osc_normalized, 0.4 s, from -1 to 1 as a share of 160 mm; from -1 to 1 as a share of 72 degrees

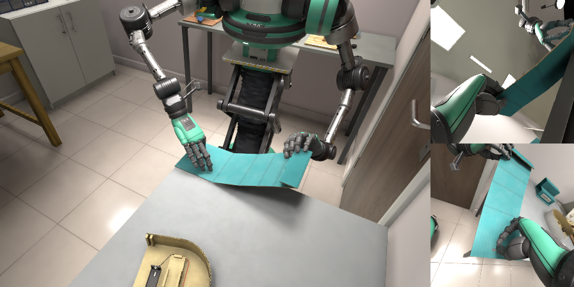R 499 -52 816, -6 -5 -100, 42 91 -7, 36, tips 17 43 123, 21 52 123, 4 135 116, -14 121 116, -31 111 98. L 485 242 889, 99 -11 6, 11 55 -83, 0, tips 16 -50 121, 21 -62 125, 4 -61 125, -14 -74 121, -29 -65 109. Base. Camera 1034 248 1405, -68 -29 -67, -40 92 1

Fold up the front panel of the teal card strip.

[0.000, 0.000, 0.000, 0.000, 0.000, 0.000, 0.56, -0.006, -0.042, 0.019, 0.000, 0.000, 0.000, 0.000, 0.000, 0.000, 0.000, 0.000, 0.000, 0.000, 0.000, 0.000, -0.018, -0.208, 0.297, 0.222, -0.021, 0.003, 1.00, 0.000, 0.000, 0.000, 0.000, 0.000, 0.000, 0.000, 0.000, 0.000, 0.000, 0.000, 0.000, 0.000, 0.000, 0.000, 0.000, 0.000, 0.000]
